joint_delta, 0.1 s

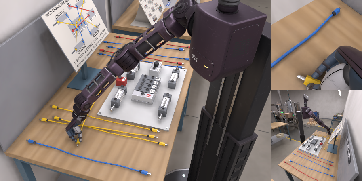R joints 43 28 -67 35 61 -34 52, 545 -257 875, -12 40 -91, 77 -54 -34, 2, tips 12 28 104, 13 50 105, 6 37 53, -8 34 48, -18 34 44. Torso joints 917. Base. Camera 668 588 1839, -35 -69 -64, -89 45 -1

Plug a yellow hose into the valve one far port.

R500505498511494496510498t502514495i502487495m500500500r500500500l500500500 B500500500
